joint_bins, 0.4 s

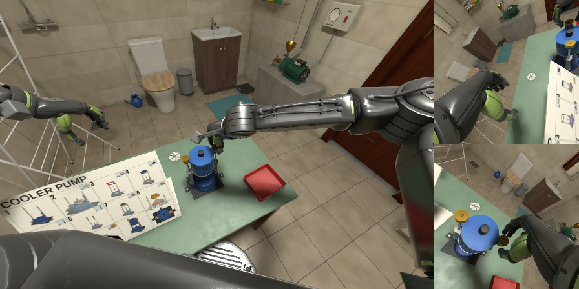R joints 101 13 -105 108 61 -58 72, 433 88 241, -1 0 -100, 81 58 -1, 34, tips 15 23 124, 24 71 126, 6 71 126, -10 40 66, -21 39 60. L joints 106 108 -85 120 97 -73 -2, 334 448 338, -1 -1 -100, -97 25 0, 60, tips 15 -9 125, 21 -85 126, 4 -84 125, -12 -85 122, -27 -87 109. Torso joints 458. Base. Head 11 50. Camera 97 18 663, 63 12 -77, 19 -98 0

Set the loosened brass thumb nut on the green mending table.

131 117 128 127 123 100 174 56 128 133 128 128 121 128 128 122 128 128 128 128 128 128 128 128 128 128 128 128 128 128 160 128 128 128 128 128 128 128 128 128 128 128 128 128 128 128 128 128 128 128 128 128
